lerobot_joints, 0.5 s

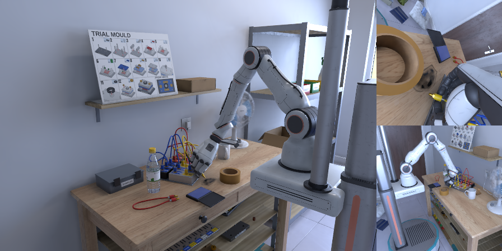R joints 13 41 114 -102 -54 9, 568 30 16, 43 7 -90, -32 95 -7, 8, tips 25 45 154, 25 87 157, 9 62 105, -14 57 94, -30 56 84. Torso joints 554. Base. Camera -319 1084 641, 66 -71 -25, -74 -68 0
{"j1.pos": 13.3, "j2.pos": 40.9, "j3.pos": 114.1, "j4.pos": -102.1, "j5.pos": -53.8, "j6.pos": 8.5, "grip.pos": 6, "thumb_x.pos": 24.7, "thumb_y.pos": 44.7, "thumb_z.pos": 154.4, "index_x.pos": 25.1, "index_y.pos": 87.0, "index_z.pos": 156.7, "middle_x.pos": 8.6, "middle_y.pos": 61.6, "middle_z.pos": 105.3, "ring_x.pos": -13.9, "ring_y.pos": 57.3, "ring_z.pos": 93.9, "little_x.pos": -30.1, "little_y.pos": 55.6, "little_z.pos": 84.4, "t1.pos": 554.3, "forward.pos": 0.0, "left.pos": 0.0, "turn_left.pos": 0.0}

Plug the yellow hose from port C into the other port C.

{"j1.pos": 13.1, "j2.pos": 40.8, "j3.pos": 114.1, "j4.pos": -102.3, "j5.pos": -53.6, "j6.pos": 8.7, "grip.pos": 0, "thumb_x.pos": 24.7, "thumb_y.pos": 51.3, "thumb_z.pos": 154.6, "index_x.pos": 26.0, "index_y.pos": 80.9, "index_z.pos": 157.0, "middle_x.pos": 8.5, "middle_y.pos": 61.8, "middle_z.pos": 105.6, "ring_x.pos": -13.9, "ring_y.pos": 57.5, "ring_z.pos": 93.2, "little_x.pos": -30.4, "little_y.pos": 55.6, "little_z.pos": 84.5, "t1.pos": 554.2, "forward.pos": -0.1, "left.pos": -0.1, "turn_left.pos": 0.0}
